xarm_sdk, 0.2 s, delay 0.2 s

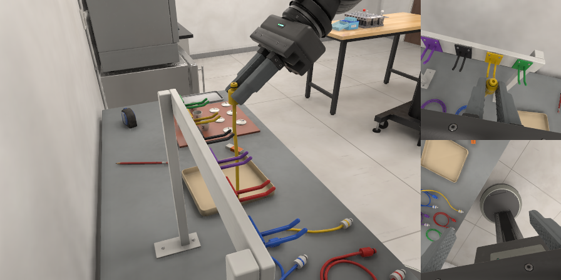R 384 47 518, 0 0 -100, 0 -100 0, 110. L 437 479 385, 54 53 -65, 71 -71 0, 16. Camera 255 879 561, 44 -74 -51, -88 -48 -6
right.set_servo_cartesian([383.8, 46.6, 518.2, 180.0, 0.0, 0.0])
right.set_gripper_position(850)
left.set_servo_cartesian([436.6, 479.4, 385.0, 179.6, -49.2, 45.3])
left.set_gripper_position(125)

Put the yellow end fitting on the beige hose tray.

right.set_servo_cartesian([384.0, 47.6, 518.1, 180.0, 0.0, 0.0])
left.set_servo_cartesian([434.6, 477.5, 384.4, 179.6, -48.9, 45.4])
left.set_gripper_position(0)
